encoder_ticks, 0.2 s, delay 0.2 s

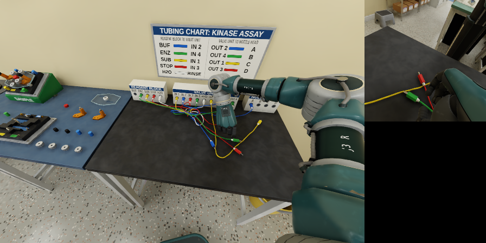R joints 100 47 -116 82 -69 107 53, 474 -319 57, 1 -35 -94, -97 24 -9, 11, tips 18 29 106, 17 66 108, 6 43 74, -9 40 66, -21 39 60. Torso joints 655. Base. Head -12 46. Camera 133 -20 528, 68 -14 -72, -20 -98 0
3185,2586,728,2976,1262,3267,2649,11,18,29,106,17,66,108,6,43,74,-9,40,66,-21,39,60,655,0,0,2048,1916,2572

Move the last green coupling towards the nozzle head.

3153,2566,742,2934,1330,3240,2730,11,18,29,107,18,65,108,6,44,74,-10,41,65,-21,40,59,654,0,0,2048,1916,2572
